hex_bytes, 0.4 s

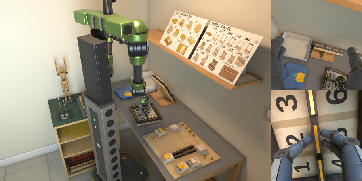R 45 1234 1726, 2 98 -22, -97 -3 -24, 16, tips 0 -17 145, 12 16 147, -12 16 146. L -54 688 2037, 74 55 38, 52 -11 -85, 126, tips 0 75 145, 12 -74 147, -12 -74 147. Base. Camera 1268, -2 50 87, 100 3 0

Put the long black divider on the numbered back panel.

819801784800800800DA980080080080080080080080D807800800800800800800000800800800800800800800800800800800800
